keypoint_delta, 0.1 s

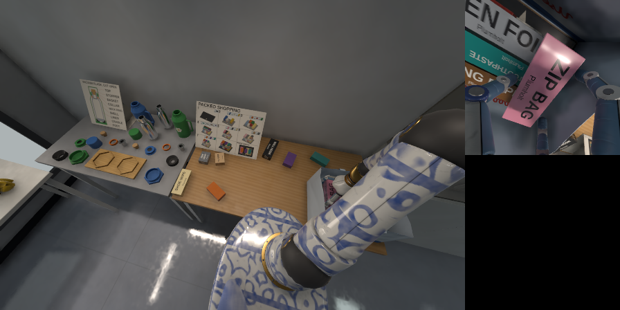R 462 704 258, -2 100 1, -97 -2 24, 108, tips 0 -54 147, 57 33 147, -57 33 147. Base. Camera 848, 0 83 57, 100 0 0

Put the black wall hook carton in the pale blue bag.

R500496500495500501505501499t500500500i498499499m503498499 B500500500
